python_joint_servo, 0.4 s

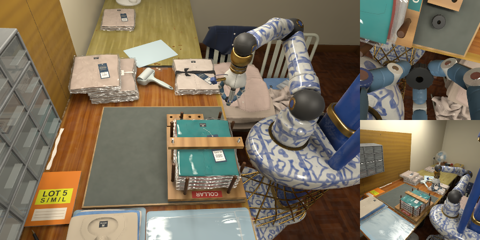R joints 102 73 118 136 121 -96 -31, 292 -136 193, 0 -1 -100, -32 -95 1, 24, tips 0 -21 146, 17 9 146, -18 10 146. Torso joints 500. Base. Camera 609 549 856, -12 -66 -74, -99 11 5
arm.servo_j([1.773, 1.275, 2.054, 2.376, 2.116, -1.676, -0.542])
arm.gripper.move(0.024)
arm.move_thumb(0.000, -0.021, 0.146)
arm.move_index(0.017, 0.009, 0.146)
arm.move_middle(-0.018, 0.010, 0.146)
torso.move(0.500)
base.move(0.000, 0.000, 0.000)

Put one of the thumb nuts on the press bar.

arm.servo_j([1.613, 1.300, 2.088, 2.423, 2.140, -1.680, -1.152])
arm.gripper.move(0.010)
arm.move_thumb(0.000, -0.007, 0.140)
arm.move_index(-0.001, 0.000, 0.136)
arm.move_middle(0.000, -0.001, 0.136)
